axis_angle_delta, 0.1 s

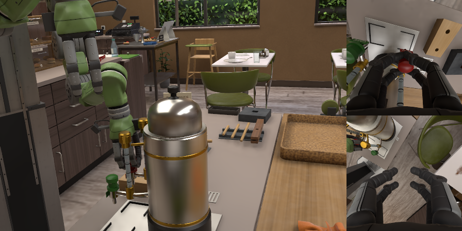R 638 -109 1200, 3 4 -100, 86 -51 1, 26, tips 18 -21 147, 18 21 147, -18 21 147, -18 -21 147. L 449 124 900, 10 8 -99, -58 82 1, 0, tips 21 3 143, 18 -6 144, -18 -3 143, -18 7 144. Base. Camera 1197 -458 1331, -67 68 -29, 73 69 -5

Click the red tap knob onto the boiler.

right position: -0.1 0.0 0.1; rotation: -0.61 -0.79 -0.01 0.2; gripper: 2.6; index: 0.0 0.0 0.0; middle: 0.0 0.0 0.0; ring: 0.0 0.0 0.0
left position: -0.3 0.0 0.2; rotation: 0.87 0.22 -0.44 0.2; thumb: -0.3 -1.6 -0.9; index: 0.0 2.7 -1.6; middle: 0.0 2.3 -1.4; ring: 0.0 -2.6 -1.5
base: 0.0 0.0 0.0
